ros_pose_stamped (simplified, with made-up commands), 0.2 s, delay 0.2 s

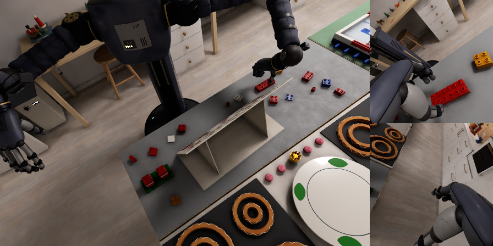R 610 -226 335, 0 0 -100, 97 25 0, 96, tips 15 -12 123, 21 106 124, 4 106 125, -13 107 122, -28 104 102. L 215 530 64, 0 -1 -100, 86 51 0, 52, tips 15 -13 124, 24 -80 125, 6 -80 125, -10 -40 66, -21 -39 60. Base. Camera 893 267 796, -55 -12 -83, 4 98 -17
right_pose: {position: {x: 0.6097, y: -0.2261, z: 0.3346}, orientation: {x: 0.611, y: 0.792, z: -0.002, w: 0.000}}
right_gripper: {position: 0.0960}
right_thumb: {thumb_x: 0.0150, thumb_y: -0.0120, thumb_z: 0.1231}
right_index: {index_x: 0.0211, index_y: 0.1056, index_z: 0.1242}
right_middle: {middle_x: 0.0040, middle_y: 0.1063, middle_z: 0.1253}
right_ring: {ring_x: -0.0125, ring_y: 0.1067, ring_z: 0.1216}
right_little: {little_x: -0.0282, little_y: 0.1044, little_z: 0.1022}
left_pose: {position: {x: 0.2153, y: 0.5303, z: 0.0635}, orientation: {x: 0.493, y: 0.870, z: -0.003, w: 0.002}}
left_gripper: {position: 0.0518}
left_thumb: {thumb_x: 0.0146, thumb_y: -0.0133, thumb_z: 0.1242}
left_index: {index_x: 0.0237, index_y: -0.0798, index_z: 0.1253}
left_middle: {middle_x: 0.0061, middle_y: -0.0804, middle_z: 0.1251}
left_ring: {ring_x: -0.0098, ring_y: -0.0399, ring_z: 0.0657}
left_little: {little_x: -0.0215, little_y: -0.0390, little_z: 0.0596}
base: {forward: 0.0000, left: 0.0000, turn_left: 0.000}

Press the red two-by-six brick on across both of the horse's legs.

right_pose: {position: {x: 0.6098, y: -0.2262, z: 0.3345}, orientation: {x: 0.611, y: 0.792, z: -0.002, w: 0.000}}
left_pose: {position: {x: 0.2118, y: 0.5410, z: 0.0534}, orientation: {x: 0.516, y: 0.857, z: 0.001, w: -0.003}}
left_gripper: {position: 0.0517}
left_thumb: {thumb_x: 0.0146, thumb_y: -0.0131, thumb_z: 0.1242}
left_middle: {middle_x: 0.0061, middle_y: -0.0806, middle_z: 0.1252}
left_little: {little_x: -0.0216, little_y: -0.0392, little_z: 0.0596}
base: {forward: 0.0001, left: 0.0000, turn_left: 0.000}
